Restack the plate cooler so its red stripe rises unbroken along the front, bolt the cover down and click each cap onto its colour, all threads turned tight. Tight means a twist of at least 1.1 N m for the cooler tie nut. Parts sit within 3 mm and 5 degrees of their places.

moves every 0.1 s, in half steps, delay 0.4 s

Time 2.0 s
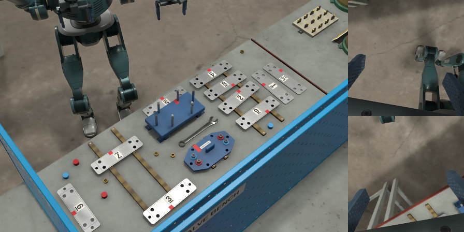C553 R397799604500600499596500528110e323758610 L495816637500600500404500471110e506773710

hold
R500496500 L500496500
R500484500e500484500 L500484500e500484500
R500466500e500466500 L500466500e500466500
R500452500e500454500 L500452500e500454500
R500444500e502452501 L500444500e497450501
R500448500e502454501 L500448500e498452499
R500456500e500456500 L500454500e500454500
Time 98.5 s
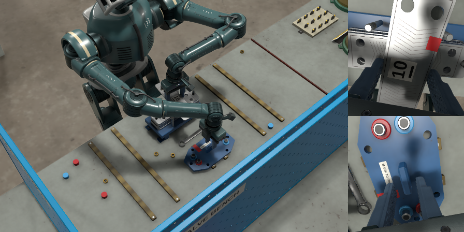C553 R537870497500600499563499422029e464801498 L499851543498600500412498453063e561786585

L500502500500610500500
L500502500500570500500
L500500500500528500500
hold
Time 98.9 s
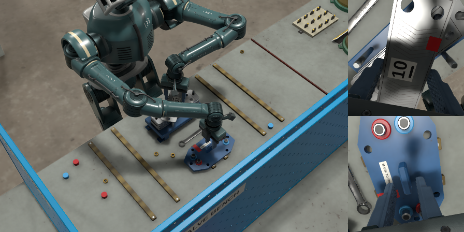C553 R537870497500600499563499422029e464801498 L499851543498600500406498533063e561787585

hold
R499514502 L502510501
R499528502 L502522501
R499534502500498500500 L502532501
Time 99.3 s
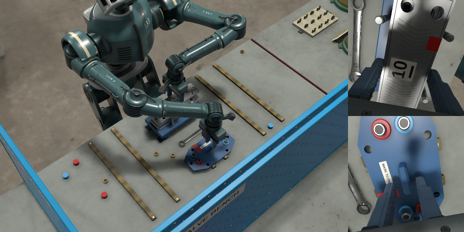C553 R537870497500600499563499422029e464801497 L499852543498600500435499576063e561787585

R500530500 L500534500
R498526499 L500532500
R500522500 L500526500
R500514500 L500516500
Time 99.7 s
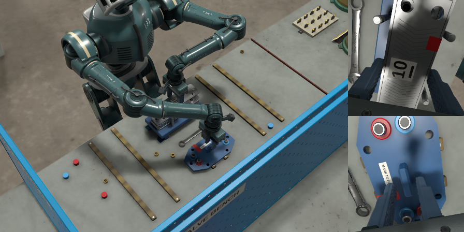C553 R537873497500600499563499422029e464803498 L499854543498600500435498576063e561788585

hold
hold
R500500500500500500471
hold
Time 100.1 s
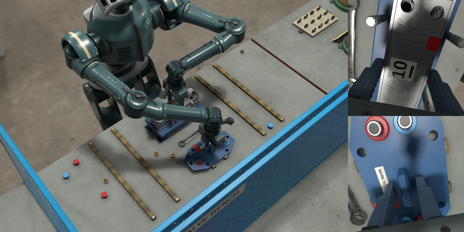C553 R537879497500600499564499423029e464806499 L499861543498600500435498576063e561792584

hold
hold
hold
hold
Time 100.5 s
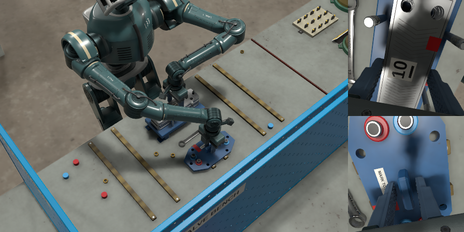C553 R537879497500600499564499423024e464806499 L499861543498600500435499576063e561793584

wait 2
L500502500501500498513
Le500490494
L500500500
hold
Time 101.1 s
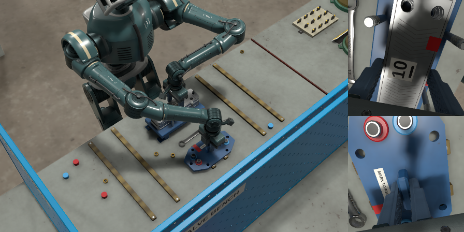C553 R537879497500600499564499423013e464806500 L499861543498600500435499576063e561793584

R499492502 L500484500
R497476503 L503462503499496502500
R492452509 L516442516499486502500
R489424517 L536432538500474500500
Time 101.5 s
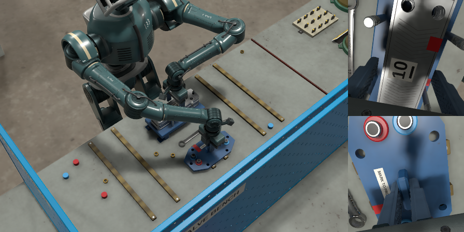C553 R537879497500600499564499423013e464807499 L499861543499600501435498576076e561791584

R482406527 L556442560501464498460
R474396533 L572466573501460498460
R468402538 L579490580500460500460
R465410541 L581504584500460500467
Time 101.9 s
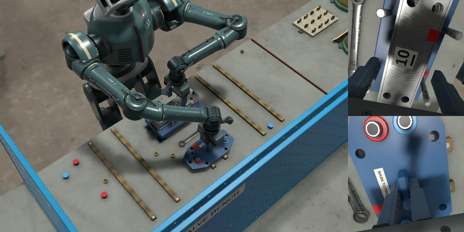C553 R536876498499600499564500423013e463805498 L502853545498600500430498572076e562788586

R463422547 L578512584500460500500e507510644
R459424549 L578516584501460498500e492508643
R455430554 L577520586501460498500
R451440558 L576524587501460498500
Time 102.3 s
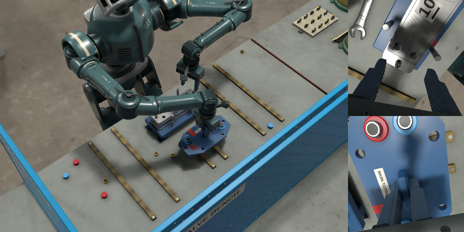C553 R530858505500600499564499423013e458795491 L517847559498600500413498550051e569785609

R450450562 L573526587501460498500
R447458566 L572526589501460498500
R445470566 L570526590500460500500
R443478567 L569526592500460500500
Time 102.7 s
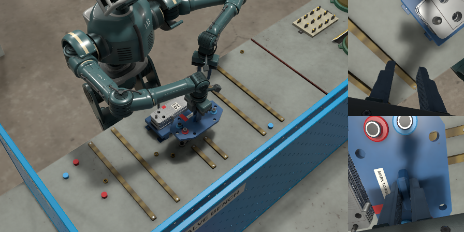C553 R521846516500600499564499423013e453787487 L534851577498600500403498522031e568787640

R446492567 L566526592501460498500
R449504564 L563526593500460497500
R460516550 L563526593501460498500e429504563
R476522529502500501500 L562526594500460500500e435508550
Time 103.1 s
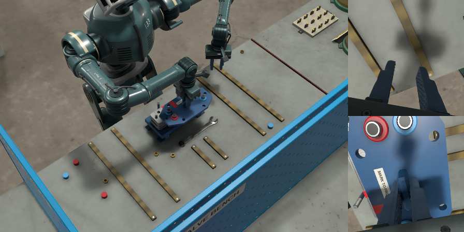C553 R510841529500600499564499423013e450783485 L549856595498600500400498494031e556792666

R490516512 L565526594500460500500
R497504503 L564526595501460498500
L562526594501460498500
L560530593501460498500e471506515
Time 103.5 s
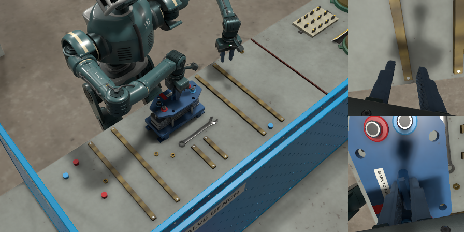C553 R501845540501600499564499423013e451784485 L562862614499600500406499465031e541793683

Re502508501 L562538588500460500500
Re500508500 L558546583498462499500
L545554567501466498500e510502495
L529554543501472498500
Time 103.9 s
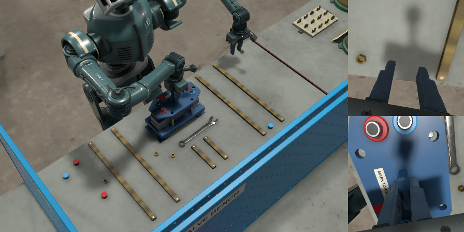C553 R500848541500600499563499423013e451786485 L576867633499600500420499440031e531793689

L514542520501482498500
L504520508
L500504503
hold
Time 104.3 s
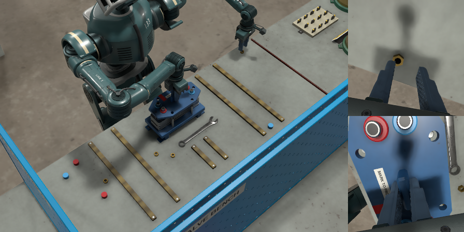C553 R501848541500600499563500423013e451787485 L587877649500600499439499421031e530795690

hold
hold
hold
R499486502
hold
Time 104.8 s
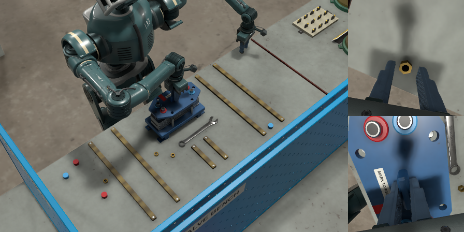C553 R500848541500600499563500423013e451787485 L588881651500600500443500418031e532795689

hold
R499488502
hold
R500490503
R500498503 L496508502500504500500
R500508503 L493516505500508500500
R499514502 L495522506
R500514503 L496520505498504499469
R499514502
R500514500 L499504502
